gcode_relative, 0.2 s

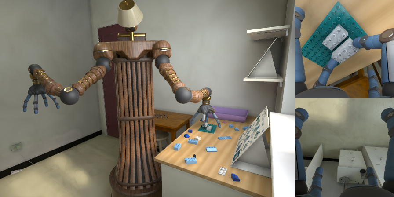R 230 -701 286, 0 0 -100, 98 17 0, 195, tips 0 -110 179, 109 0 179, 0 109 179, -109 0 179. L 175 591 49, -1 0 -100, 82 -57 -1, 57, tips 0 37 170, 116 0 177, 0 -39 172, -116 0 177. Base. Camera 1487 -11 566, -98 8 -20, 9 100 -4

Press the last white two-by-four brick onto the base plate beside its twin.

T2 G91 G1 X0.4 Y2.2 Z-8.2 A0.0 B0.0 C0.0 S42.0
